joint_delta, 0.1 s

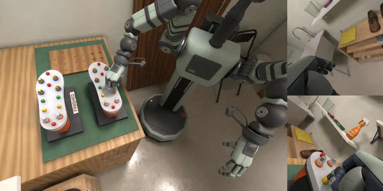R joints 158 -8 -56 135 -57 14 -21, 444 -337 193, 33 7 -94, 94 -12 32, 0, tips 18 37 68, 14 40 105, 5 37 63, -9 34 56. L joints 150 21 49 96 55 -18 -17, 543 139 250, 0 0 -100, -100 0 0, 81, tips 13 10 103, 18 -89 104, 3 -89 105, -11 -90 102. Torso joints 681. Base. Camera 750 -158 737, -53 -8 -84, -38 91 15

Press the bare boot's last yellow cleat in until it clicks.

R477513512502506513493500t501500500i500501501m501500500r500500500 L498495500492500496497500 T498 B500500500
